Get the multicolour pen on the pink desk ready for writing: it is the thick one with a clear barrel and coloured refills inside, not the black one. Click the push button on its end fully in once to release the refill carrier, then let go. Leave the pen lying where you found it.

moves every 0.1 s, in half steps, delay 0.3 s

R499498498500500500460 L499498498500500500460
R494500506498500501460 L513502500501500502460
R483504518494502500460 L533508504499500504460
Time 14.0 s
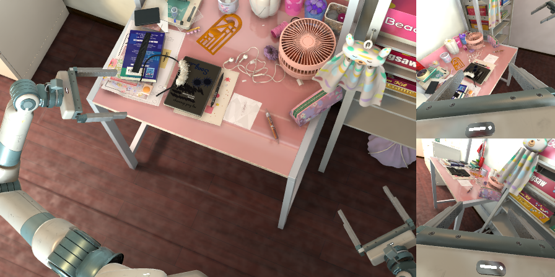C569 R583903348467533588588476541128e574926223 L414878423584549523526501403128e322904358

R467512539489504499460 L564520508498500507460
R450518559483506499460 L596530514496498512460
R441522570480506498486 L613538517496498514460
R438522573480506498500 L618540517497498516470
R439522571480506498500e497502585 L613542517496498514500e537446574
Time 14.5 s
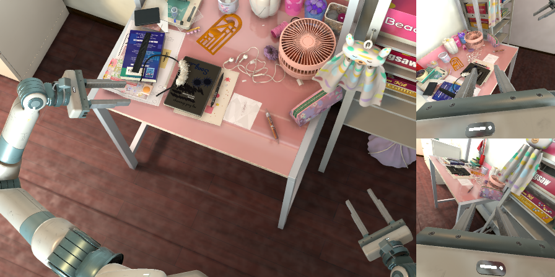C569 R580905352468537588588478541046e575926225 L420880424583552522526501403033e322902360

R441522568481506500500 L609542516496498514500e562474576
R440522567481506500500 L609542516496498512500
R437524570478508499500 L616544518496500514500
R436526572478508499500 L622548518496500514500
R433528577477508499500 L628550518497500516500
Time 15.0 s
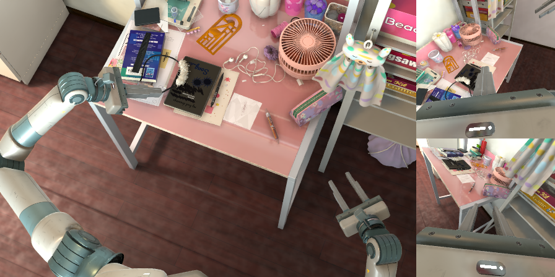C569 R568910367472549583590483540042e576926241 L443889428576561521527500404000e327890373

R432530580477508499500 L630554517497498516500
R431532578477508499500 L630556517497498516500
R431532576478506499500e459490611 L628560516497498516500
R432534575478506499500 L624562517495498516500
R432534575477508499500 L621566516496498518500
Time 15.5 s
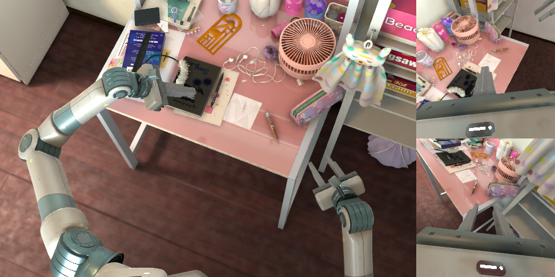C569 R555916382476561575592489538042e572924260 L467900432570569519527500404000e351896388

R432538575477508499500 L620570517496498518500
R432538575476508498500 L617574516498498518500
R434544573478508497500 L615580516497498516500
R436544572478508499500 L609584516497498516500
R439548565478508499500e438478584 L599586513497498516500
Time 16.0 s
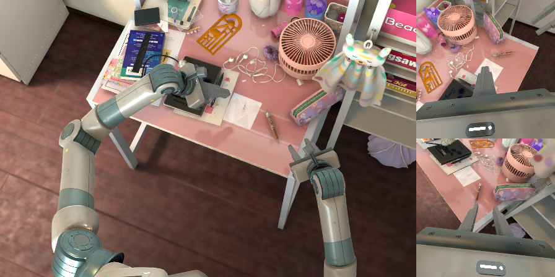C569 R541923398480573566594495534042e564921282 L492913436560578517528500404000e379901396

R446546558481506500500e439478575 L586584511496498514500
R456542546485504499500 L566572507497498511500
R469532534489504499500 L548556505499500509500
R480520517 L528534501
R490508508496502499500 L513516500501500502500
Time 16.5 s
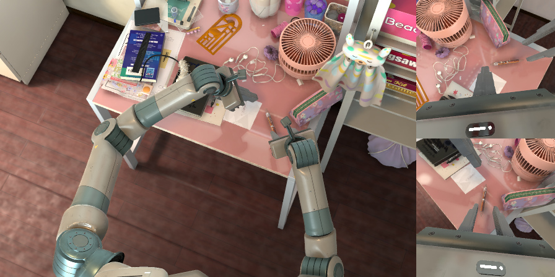C569 R529933412483582554595499530042e553917300 L512930440551584515529500404000e403903397

hold
hold
hold
hold
hold
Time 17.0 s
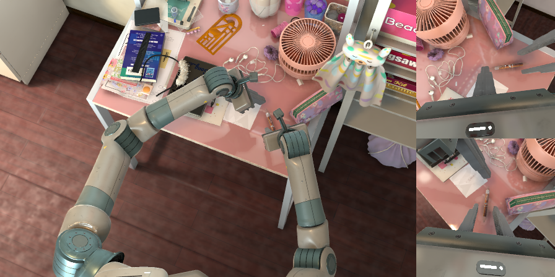C569 R526937416485585551596500529042e548915305 L517936440549586515529500404000e410903396

hold
R501496496 L501496496
R500494494 L501494496
hold
R501496496
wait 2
R500508506 L504502499
R498518513 L507504502
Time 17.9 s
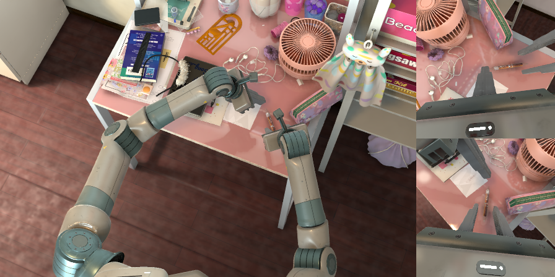C569 R526936416485585551596500529042e548915305 L517936440549586515529500404000e410903396

R498532518 L512510504
R498540518 L515514506
R497542511 L515518506
R497538505502498499494 L514520504
R498528501 L511522503
R499518498502500499490 L509524501
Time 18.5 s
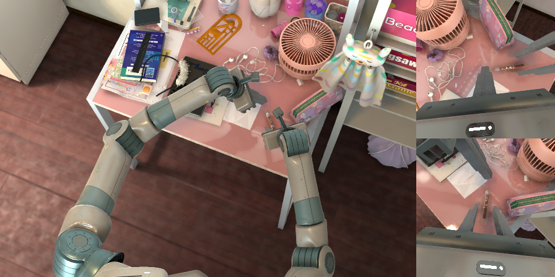C569 R526941418485585551596500529042e547915306 L518937441549586515529500404000e412903395

L506524500
R499504498500500500483 L504524499e513516489
L501522497500498500500e511516490
L501518496
L503512491
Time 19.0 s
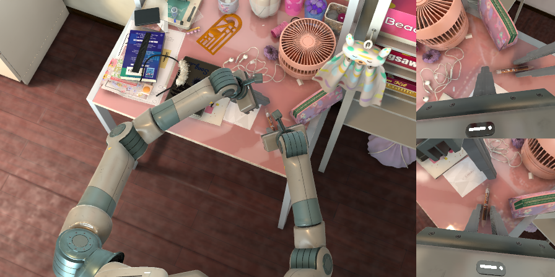C569 R526947419485585551596500529026e546917305 L521942442549586515529500404000e414905394

R501498497501500502496 L507506483
L509502476
L508500472
L508500472
L508500474
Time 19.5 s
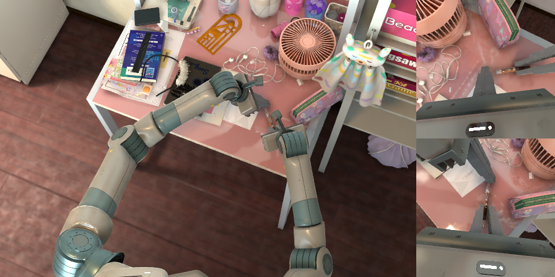C569 R526947419484585551596500530013e546917305 L521946441549586515529500404000e415907393

R499498503 L507500477
hold
hold
hold
L503500495
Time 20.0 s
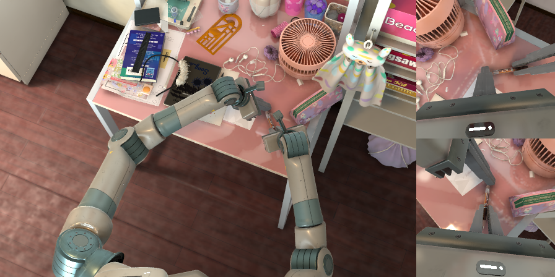C569 R526947418484585550595500530013e546917305 L522946439549586517530501405000e414908392

L499500504
L496500514
L494498519
L492488515
R498498501502500499530 L494472506
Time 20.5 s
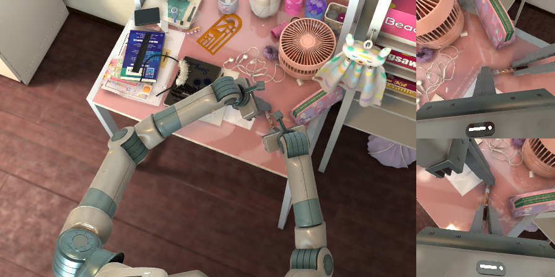C569 R526947419484585550595500530013e546917305 L522946439549586516530501405000e414908392

L489448497
R499496498 L481432487
R501484496 L472424480
R499466492500500500518 L465422476
R498434475e510488505 L461422471
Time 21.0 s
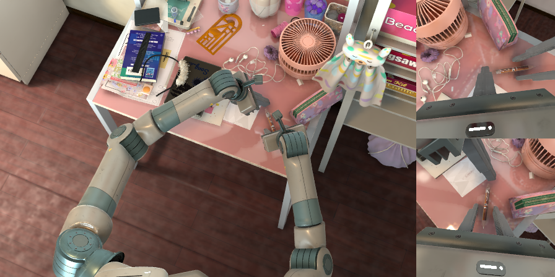C569 R526947419484584551595500530043e546917305 L520942441549586515530500404000e414906394

R496408457 L458426470
R495392436 L458432468
R495392423 L460440469500500500540
R497410427 L466452475500500500540
R497434440 L475464481500500500540
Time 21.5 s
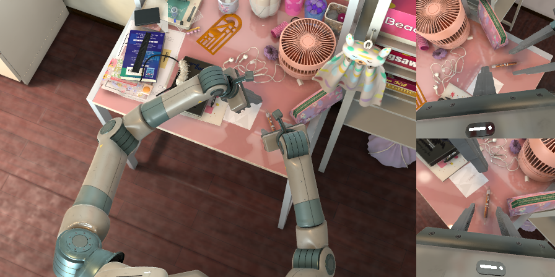C569 R525937416484584551596500530061e548916305 L513927437549586515530500405000e408902397

R497462461 L485478488498500501520
L493488492
R499492492
hold
hold
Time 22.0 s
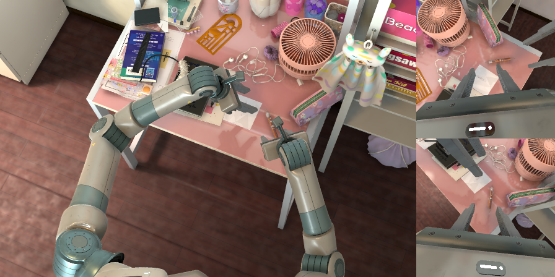C569 R524922404484584551596500530061e553914302 L507919433549586515530500405060e402899398

hold
hold
hold
hold
hold
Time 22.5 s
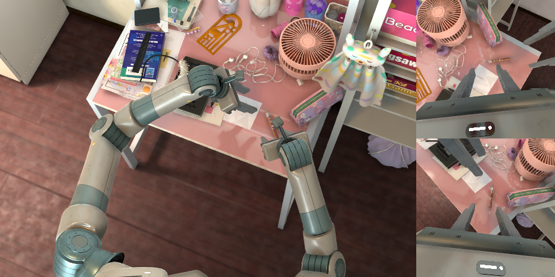C569 R524922404484585551595500530061e554913302 L507919433549586515530499405060e402899399

hold
hold
hold
hold
hold
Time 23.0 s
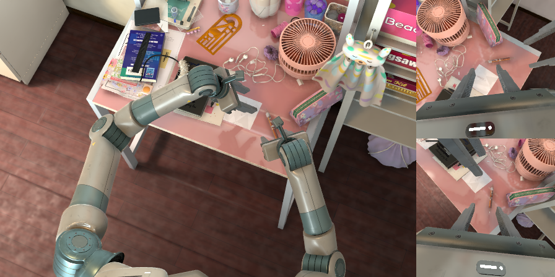C569 R524922404484585551595500530061e554913302 L507919433549586515530499405060e402899399

done
